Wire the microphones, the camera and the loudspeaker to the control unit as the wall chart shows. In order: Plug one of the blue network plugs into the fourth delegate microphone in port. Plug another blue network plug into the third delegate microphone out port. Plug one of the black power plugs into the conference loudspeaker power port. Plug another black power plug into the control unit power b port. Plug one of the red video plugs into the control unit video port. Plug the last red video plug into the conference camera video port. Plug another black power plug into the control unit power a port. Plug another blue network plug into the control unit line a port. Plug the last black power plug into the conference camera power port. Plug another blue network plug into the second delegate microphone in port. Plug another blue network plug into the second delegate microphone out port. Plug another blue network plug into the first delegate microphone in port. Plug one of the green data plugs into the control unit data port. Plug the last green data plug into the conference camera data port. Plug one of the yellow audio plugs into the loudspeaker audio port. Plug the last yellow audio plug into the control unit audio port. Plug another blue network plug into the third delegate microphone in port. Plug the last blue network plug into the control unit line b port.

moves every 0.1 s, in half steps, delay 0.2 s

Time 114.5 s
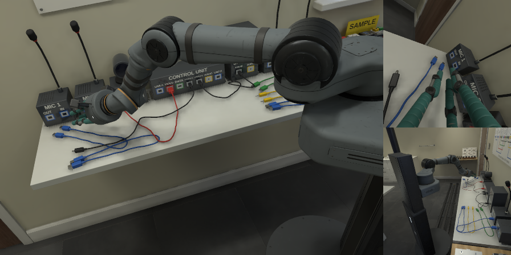C538 R387645451420545539459411520023e483567404

R498506501500498500500
hold
R501500502
hold
hold
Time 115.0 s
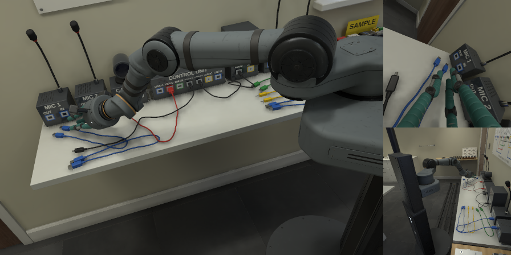C538 R387647451420545538459411519023e482570405

hold
R482506509500494500504
R462514519500490500500
R454520529500488500500
R454520525500486500500
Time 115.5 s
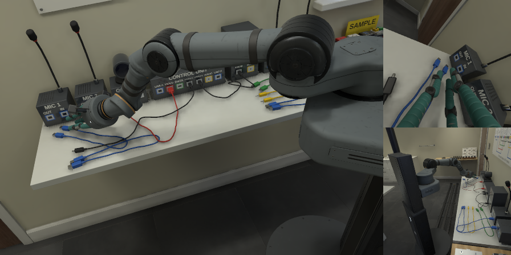C538 R383648453418545535458411518027e481574408

R468522517500490500500
R482524509498494501500
R492516501
R498506501
hold
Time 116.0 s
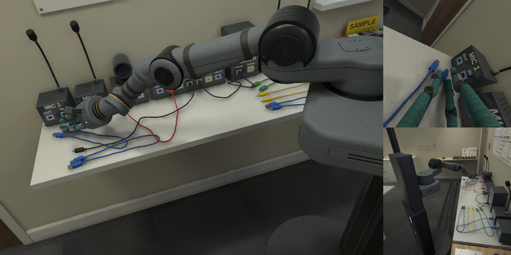C538 R375654457416546529457411515027e482587416

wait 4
R499502498
hold
hold
R499500498500498500481
hold
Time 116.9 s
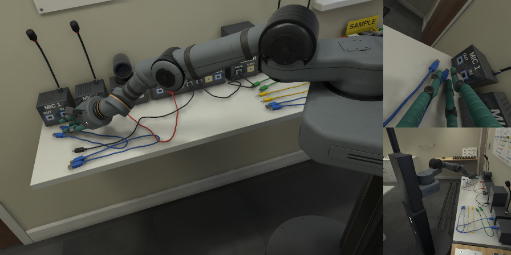C538 R375654457416545529457411515027e482587417

R499500498500500500500
hold
hold
R501494502
R508474493500502500500
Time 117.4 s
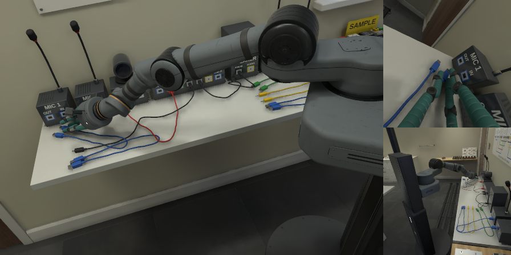C538 R375654456416545529457411515019e482587416

R519450484500504500500
R542434487500510500500
R562430499499518498500e516402453
R577436510499524498500
R584446512502528499500
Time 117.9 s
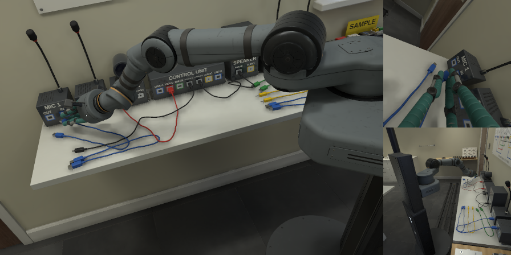C538 R383641455418545534459411518018e482566410

R592462515502532499500
R595478518501532497500
R598490519502534499500
R600496518500534500500
R601500516500534500500
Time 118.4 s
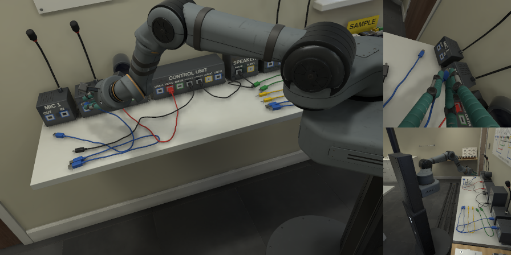C538 R408632458429545554464411528018e491551399

R599502517499534498500
R599502517501534497500
R599504517501534497500
R601508516502534499500
R599514517500534500500
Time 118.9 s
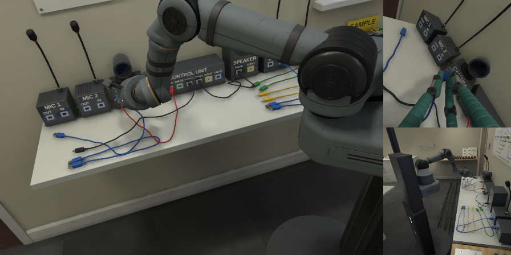C538 R434631462448546572474411537018e497546393

R597526515500532500500
R593538517500532500500
R581546519502528499500
R565548524501524497500
R536540531499516498500
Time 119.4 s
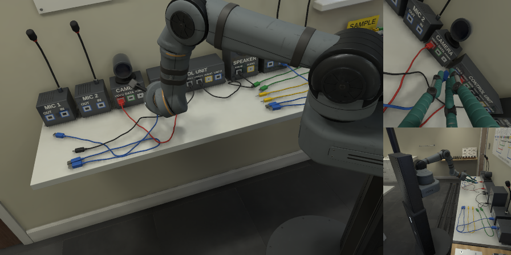C538 R459639466470545584485411543018e500550393

R511528532
R499514520
hold
R500500500
hold
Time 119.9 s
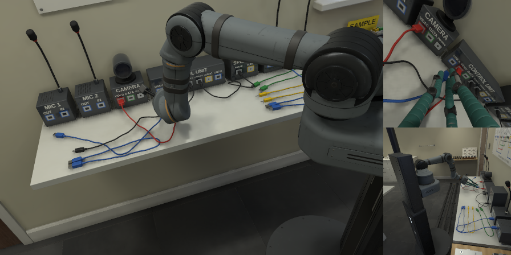C538 R463645472476546586487411544018e499556397

hold
hold
hold
R502498499
hold
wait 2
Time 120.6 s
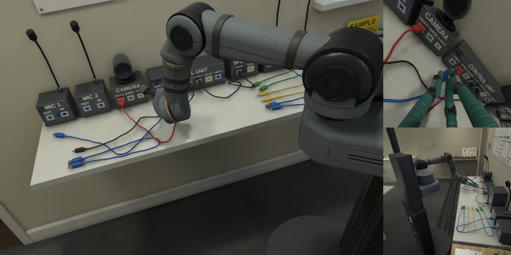C538 R464645472476546586488411544018e499556397

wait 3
R495500519
R489500537503500501500
R488500546
R488500541
R491498532
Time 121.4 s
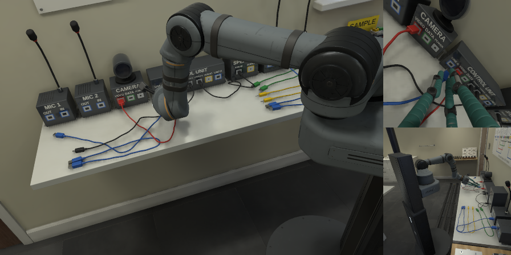C538 R462645478476545586488411543018e498557401

R493498524
R494498517
R495500515
R496500512
hold
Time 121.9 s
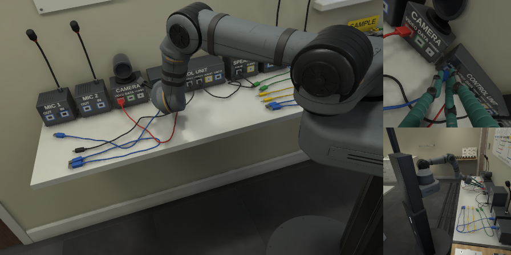C538 R460645484476545586488411543018e498558405

hold
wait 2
R496500512
R495500519
R493500526
R491500532
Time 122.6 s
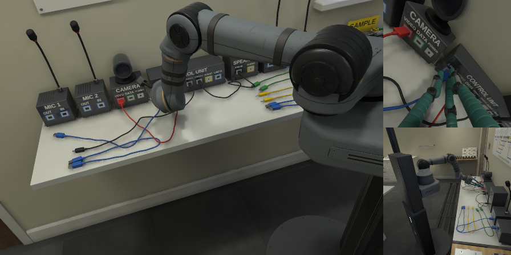C538 R460645485476545586488411544018e498558406

R491500527
R494500522
R496500510
R500500500
R500498500
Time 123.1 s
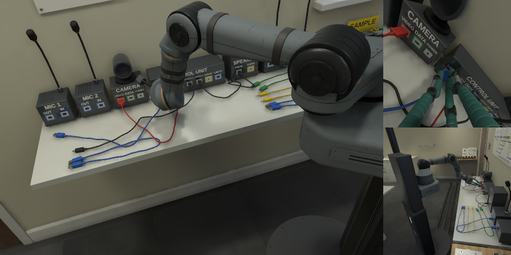C538 R460645486476546586487411544018e498558407

R500498500
hold
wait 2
R500498500500500500510
R500498500500500500508
hold
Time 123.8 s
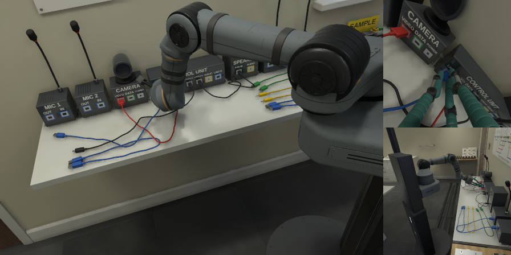C538 R460645486476545586488411544018e498558406

R500498500503500501500
hold
R501502497
hold
hold
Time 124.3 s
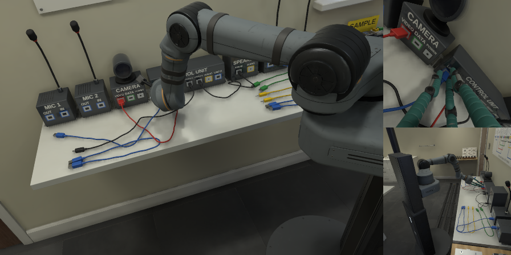C538 R459645486476545586488411543027e498558406

hold
R500478485500496500500
R495456465500492500500
R475456448500480500500
R458472437500470500500
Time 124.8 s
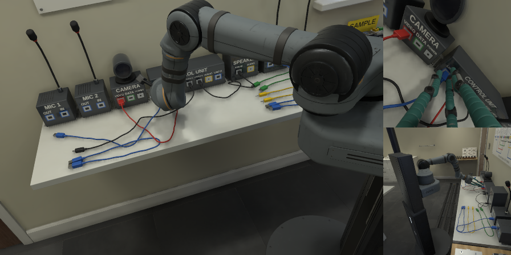C538 R459640483473545585487411543027e499554404

R448484435499464498500
R446488435499462498500
R444492434500460500500
R446498433500462500500
R445500432500462500500
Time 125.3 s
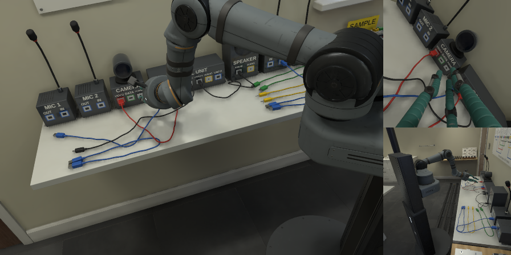C538 R446635465447545572473411536027e503547398

R446500433500460500500
R446500433500460500500
R446500433500460500500
R446504433500460500500
R446508433498460501500
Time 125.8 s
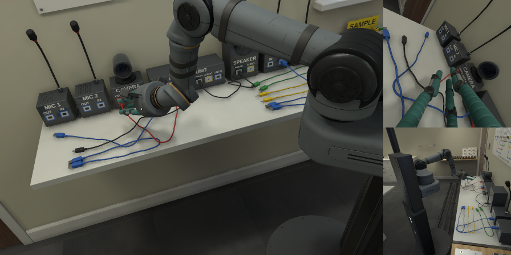C538 R430635445424545546461411523027e503546397

R446514433498460501500
R444518436500460500500
R446528440500464500500
R449538447500468500500
R459542467500478500500
